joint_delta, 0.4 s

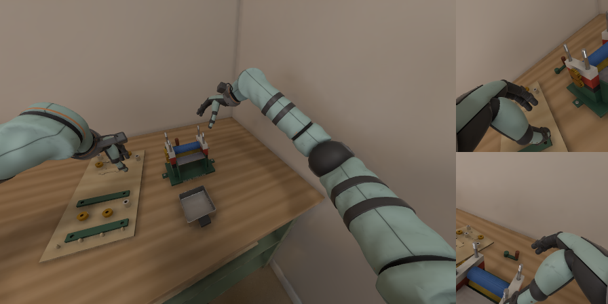R joints 85 40 -36 65 102 -79 54, 679 -75 216, -11 53 -84, 97 24 3, 81, tips 13 -11 103, 20 90 104, 6 89 106. L joints 78 63 -47 114 92 -106 115, 555 173 164, 6 -19 -98, -97 -24 -1, 39, tips 13 -15 104, 20 -66 106, 5 -67 105. Torso joints 204. Base. Camera 175 -22 475, 75 -22 -63, -24 -97 4

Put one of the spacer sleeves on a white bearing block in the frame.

R500500500499500500500500t500499500i500500501m500500500 L428525436566432477510496t500499500i500501500m500503500 B500500500
